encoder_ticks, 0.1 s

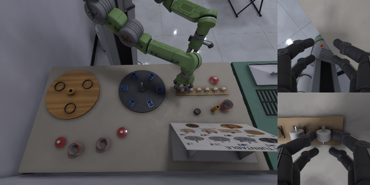R joints -24 11 39 39 152 100 -59, 544 19 26, 7 8 -99, -62 -78 -11, 23, tips 18 -19 147, 18 20 147, -18 18 147, -18 -18 147. L joints 0 -38 82 51 141 118 -113, 430 198 84, 0 0 -100, 29 -96 0, 34, tips 18 25 146, 18 -25 146, -18 -25 147, -18 25 147. Torso joints 782. Base. Camera 690 -420 774, -35 25 -90, 63 77 -3
1779,2171,2489,2490,3779,3184,1381,23,18,-19,147,18,20,147,-18,18,147,-18,-18,147,2049,1619,2986,2628,3647,3388,767,34,18,25,146,18,-25,146,-18,-25,147,-18,25,147,782,0,0,2048

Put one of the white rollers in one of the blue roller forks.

1779,2171,2489,2491,3778,3184,1381,7,18,-11,143,18,8,142,-18,7,142,-18,-7,142,2049,1619,2986,2628,3647,3388,767,34,18,26,146,18,-25,146,-18,-24,146,-18,24,146,782,0,0,2048
